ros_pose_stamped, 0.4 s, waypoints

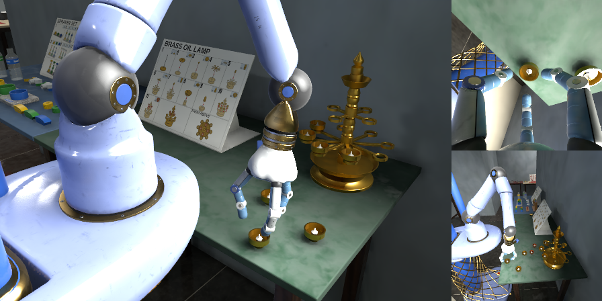R 278 -143 64, -21 5 -98, 26 -96 -11, 56, tips 0 -36 146, 31 18 146, -32 18 147. Base. Camera -232 -447 500, 71 54 -44, 61 -80 0
pose: {position: {x: 0.2775, y: -0.1430, z: 0.0639}, orientation: {x: -0.985, y: -0.134, z: 0.101, w: 0.041}}
gripper: {position: 0.0560}
thumb: {thumb_x: 0.0000, thumb_y: -0.0356, thumb_z: 0.1463}
index: {index_x: 0.0308, index_y: 0.0182, index_z: 0.1463}
middle: {middle_x: -0.0318, middle_y: 0.0180, middle_z: 0.1470}
base: {forward: 0.0000, left: 0.0000, turn_left: 0.000}

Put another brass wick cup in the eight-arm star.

pose: {position: {x: 0.2754, y: -0.1434, z: 0.0270}, orientation: {x: -0.985, y: -0.135, z: 0.101, w: 0.040}}
gripper: {position: 0.0561}
thumb: {thumb_x: 0.0000, thumb_y: -0.0353, thumb_z: 0.1462}
index: {index_x: 0.0313, index_y: 0.0188, index_z: 0.1462}
middle: {middle_x: -0.0317, middle_y: 0.0184, middle_z: 0.1469}
base: {forward: -0.0001, left: 0.0000, turn_left: 0.000}
